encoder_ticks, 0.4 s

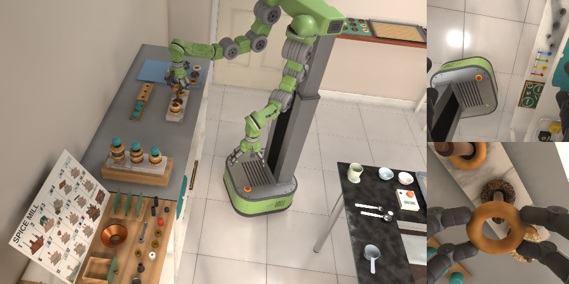R joints -13 16 57 36 126 140 9, 586 -81 126, 0 0 -100, -64 77 0, 41, tips 19 -30 131, 18 27 130, -18 25 130, -18 -27 130. L joints 44 -24 69 65 124 143 -113, 350 458 62, 0 0 -100, 97 -23 0, 126, tips 18 74 147, 18 -74 147, -18 -74 147, -18 74 147. Torso joints 765. Base. Camera 878 1526 1311, -22 -68 -70, -97 25 7
1901,2227,2700,2454,3484,3639,2155,41,19,-30,131,18,27,130,-18,25,130,-18,-27,130,2549,1771,2834,2792,3461,3670,761,126,18,74,147,18,-74,147,-18,-74,147,-18,74,147,765,0,0,2048

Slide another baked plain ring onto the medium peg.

1899,2230,2643,2481,3521,3589,2194,26,18,-25,129,18,19,127,-18,18,128,-18,-19,127,2549,1771,2834,2792,3461,3670,762,126,18,74,147,18,-74,147,-18,-74,147,-18,74,147,764,0,0,2048
